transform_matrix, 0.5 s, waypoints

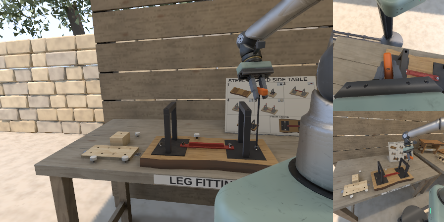R 390 -236 236, -48 21 -85, 41 91 0, 19. Camera -85 379 355, 86 -45 -22, -47 -88 -4
matrix: -0.779 0.408 -0.475 0.390 0.350 0.913 0.210 -0.236 0.520 -0.002 -0.854 0.236; gripper: 0.019

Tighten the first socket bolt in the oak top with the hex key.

matrix: -0.585 0.728 -0.357 0.391 0.627 0.685 0.371 -0.234 0.515 -0.007 -0.857 0.235; gripper: 0.000
